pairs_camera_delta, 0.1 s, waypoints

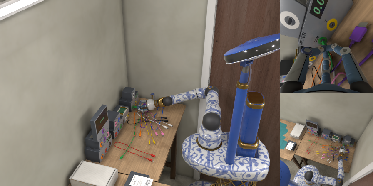R -7 111 2278, -86 20 48, 41 83 38, 0, tips 0 -5 144, 6 3 142, -6 2 144. Base. Camera 2189, -4 -84 -54

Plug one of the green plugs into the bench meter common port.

position x=-10 y=-1 z=+3 rotation rx=+0.0 ry=+0.0 rz=-0.1 grip=+41 thumb thumb_x=+0 thumb_y=+27 thumb_z=-22 index index_x=-33 index_y=-18 index_z=-33 middle middle_x=+34 middle_y=-18 middle_z=-36 | base forward=+0 left=+0 turn_left=+0.0
